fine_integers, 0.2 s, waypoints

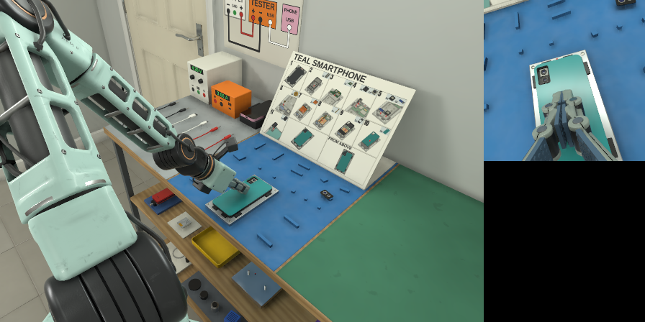R 537 7 47, 57 -35 -74, -52 -85 0, 0. Base. Camera -120 -171 647, 77 21 -60, 26 -96 0
53722,685,4712,26608,-7552,10200,0,0,0,0

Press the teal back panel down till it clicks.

53695,782,4312,26609,-7549,10198,0,1,13,0
